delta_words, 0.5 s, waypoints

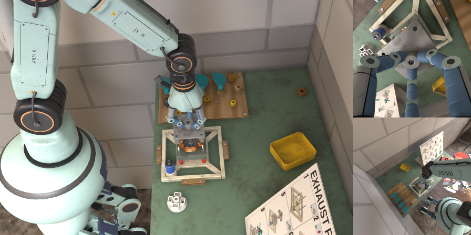R -58 882 718, -1 100 0, 93 1 38, 20, tips 0 -19 146, 15 8 145, -15 9 145. Base. Camera 1035, -8 77 64, 99 10 0

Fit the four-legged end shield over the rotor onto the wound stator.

R down 11 close 15t500525486i474481480m528481479 B500500500
